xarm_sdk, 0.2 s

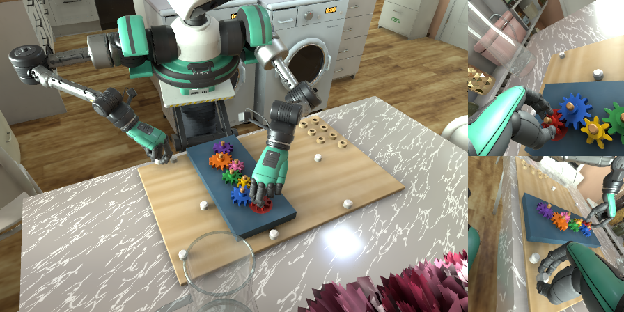R 398 -193 812, 0 0 -100, 43 90 0, 13, tips 15 32 124, 25 59 126, 6 61 125, -10 40 59, -21 40 53. L 653 48 838, 1 0 -100, -77 63 -1, 17, tips 15 -30 124, 24 -62 125, 6 -61 126, -10 -42 56, -22 -42 51. Base. Camera 1172 -166 1447, -74 20 -65, 27 96 0
right.set_servo_cartesian([397.7, -192.7, 812.3, -179.8, -0.1, 154.8])
right.set_gripper_position(114)
right.move_thumb(14.8, 31.8, 123.9)
right.move_index(24.7, 58.6, 125.5)
right.move_middle(5.9, 60.8, 125.0)
right.move_ring(-9.7, 39.7, 58.7)
right.move_little(-21.2, 40.0, 52.9)
left.set_servo_cartesian([652.6, 47.9, 837.7, -179.5, 0.4, -129.4])
left.set_gripper_position(148)
left.move_thumb(15.1, -30.0, 124.1)
left.move_index(23.9, -62.2, 125.2)
left.move_middle(6.5, -61.2, 125.6)
left.move_ring(-9.9, -41.9, 56.1)
left.move_little(-22.1, -42.3, 50.8)
base.move(0.0, 0.0, 0.0)

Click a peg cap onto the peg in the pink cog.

right.set_servo_cartesian([408.1, -171.8, 845.1, -180.4, -0.2, 152.5])
right.set_gripper_position(3)
right.move_thumb(17.7, 59.5, 113.0)
right.move_index(21.4, 43.7, 119.5)
right.move_middle(5.3, 46.8, 119.0)
right.move_ring(-9.7, 40.7, 57.7)
right.move_little(-20.9, 40.4, 52.3)
left.set_servo_cartesian([652.3, 48.1, 837.5, -179.4, 0.4, -129.4])
left.set_gripper_position(175)
left.move_thumb(15.1, -28.6, 124.1)
left.move_index(23.8, -64.6, 125.2)
left.move_middle(6.5, -63.6, 125.5)
left.move_ring(-10.0, -41.5, 56.0)
left.move_little(-21.7, -42.3, 50.7)
base.move(0.0, 0.1, 0.0)
